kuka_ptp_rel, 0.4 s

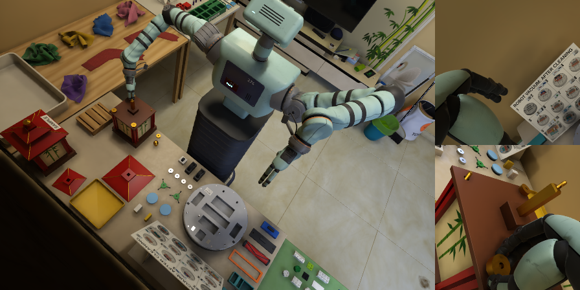R joints -35 69 2 100 119 -46 -55, 226 -481 194, -1 0 -100, 77 64 -1, 17, tips 11 24 104, 20 55 105, 5 53 104. L joints 11 138 10 122 134 -61 58, 364 292 641, 1 0 -100, -100 -1 -1, 81, tips 13 10 103, 18 -89 104, 3 -90 105. Torso joints 440. Base. Camera 816 234 1320, -51 -15 -85, -59 78 22

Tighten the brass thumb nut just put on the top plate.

R: PTP_REL {A1 -6.10, A2 -4.64, A3 2.43, A4 10.77, A5 -48.51, A6 12.62, A7 59.95}
R: GRIP(2.4)
L: PTP_REL {A1 0.40, A2 -0.18, A3 -0.28, A4 0.17, A5 -0.06, A6 -0.13, A7 0.06}
SET_base({forward -0.1, left 0.0, turn_left -0.05})
